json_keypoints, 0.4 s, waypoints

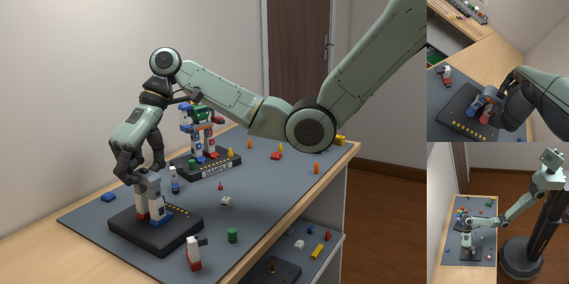R 602 305 136, 1 2 -100, 4 100 2, 16, tips 22 32 129, 23 80 131, 8 54 76, -13 52 67. Base. Camera 34 723 476, 60 -71 -36, -78 -62 -8
{"arm": {"points": [601.7, 301.9, 255.5, 601.7, 286.5, 135.1, 603.0, 322.6, 135.9], "thumb": [21.6, 31.5, 128.9], "index": [23.0, 79.8, 130.6], "middle": [8.2, 53.8, 76.1], "ring": [-13.5, 52.0, 67.0]}, "base": [0.0, 0.0, 0.000]}

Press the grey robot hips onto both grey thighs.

{"arm": {"points": [601.6, 301.6, 232.1, 601.7, 293.9, 111.9, 602.5, 313.9, 112.3], "thumb": [24.8, 52.9, 119.6], "index": [27.1, 57.7, 119.1], "middle": [8.2, 53.0, 76.6], "ring": [-13.5, 52.0, 68.0]}}
